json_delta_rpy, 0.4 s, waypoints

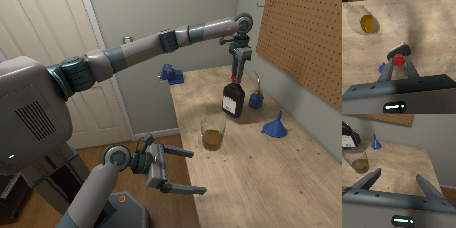R 568 280 205, 57 62 -53, 74 -68 0, 128. L 474 814 267, 0 0 -100, -75 66 0, 38. Camera 760 -1 718, -54 57 -62, 78 62 -11

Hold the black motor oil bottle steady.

{"right": {"position": {"x": 0.1, "y": 0.0, "z": 0.3}, "rotation": {"roll": 0.0, "pitch": -0.2, "yaw": 0.4}}, "left": {"position": {"x": -85.1, "y": 74.6, "z": -3.2}, "rotation": {"roll": 0.3, "pitch": -0.1, "yaw": 5.3}, "grip": 0.22}}
